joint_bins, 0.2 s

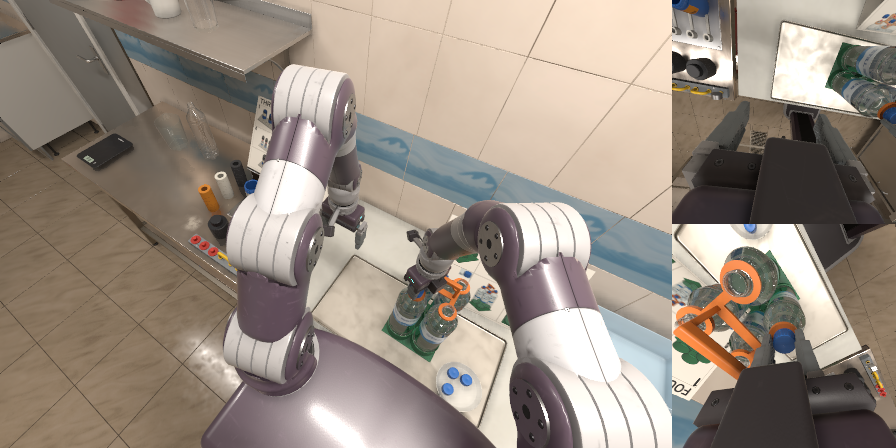R joints -34 41 26 88 0 25 152, 399 43 311, 0 0 -100, -89 45 0, 31. L joints 15 28 19 110 0 22 -16, 400 279 377, 1 0 -100, -1 -100 0, 94. Torso joints 992. Base. Camera 2 41 1058, 49 32 -81, 55 -84 0

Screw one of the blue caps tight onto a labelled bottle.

128 125 128 130 128 128 128 125 128 127 128 129 128 127 128 255 128 128 128 128
